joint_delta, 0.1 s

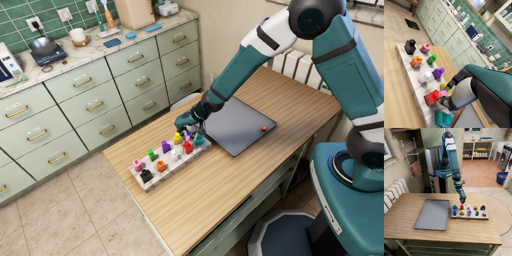R joints 28 31 117 -5 -6, 543 -261 885, -2 -3 -100, 92 -39 -1, 7, tips 15 31 124, 16 60 125, 6 45 63. Torso joints 620. Base. Camera 438 335 1550, 9 -69 -72, -100 -4 -9

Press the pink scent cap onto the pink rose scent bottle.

R446558394546508493t501512497i501489497m500500501 B500500500
